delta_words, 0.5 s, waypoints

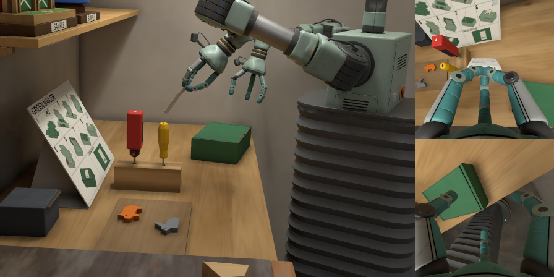R 165 398 2041, -25 95 -18, 91 29 30, 108, tips 0 -62 147, 53 31 147, -54 31 147. L -49 296 1660, -69 72 -5, -27 -19 94, 0, tips 0 6 147, 7 -4 147, -8 -5 147. Base. Camera 1438, 1 27 96, 100 -5 0

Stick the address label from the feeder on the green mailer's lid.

R right 1 away 1 tipaway 0 open 1t500500500i500500500m500500500 L right 84 down 72 away 150 tipaway 7 cw 8t500494497i493504496m508505495 B500500500
